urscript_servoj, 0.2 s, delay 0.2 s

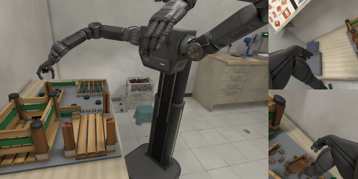R joints 103 69 -122 87 62 -47 62, 570 -475 198, 0 0 -100, 89 -46 -1, 50, tips 12 8 105, 20 70 105, 5 70 105, -8 34 56, -18 33 50. L joints -13 127 34 108 107 -63 39, 491 287 500, 0 0 -100, -100 0 0, 81, tips 13 10 103, 18 -89 104, 3 -90 105, -11 -90 102, -24 -88 86. Torso joints 837. Base. Camera 813 531 570, -64 -64 -42, -72 69 7
servoj([1.7967, 1.2035, -2.1324, 1.5184, 1.0812, -0.8207, 1.0785]) # right
rq_move(97) # right
set_thumb([0.012, 0.008, 0.105]) # right
set_index([0.020, 0.070, 0.105]) # right
set_middle([0.005, 0.070, 0.105]) # right
set_ring([-0.008, 0.034, 0.056]) # right
set_little([-0.018, 0.033, 0.050]) # right
servoj([-0.2270, 2.2199, 0.5853, 1.8821, 1.8682, -1.0951, 0.6847]) # left
rq_move(0) # left
set_thumb([0.013, 0.010, 0.103]) # left
set_index([0.018, -0.089, 0.104]) # left
set_middle([0.003, -0.090, 0.105]) # left
set_ring([-0.011, -0.090, 0.102]) # left
set_little([-0.024, -0.088, 0.086]) # left
set_torso([0.837])
set_base([0.000, 0.000, 0.0000])

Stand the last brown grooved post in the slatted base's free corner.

servoj([1.7731, 1.2036, -2.1334, 1.4940, 1.0634, -0.8106, 1.1108]) # right
set_ring([-0.008, 0.034, 0.055]) # right
servoj([-0.2269, 2.2197, 0.5847, 1.8836, 1.8672, -1.0947, 0.6860]) # left
set_base([0.000, 0.000, 0.0003])
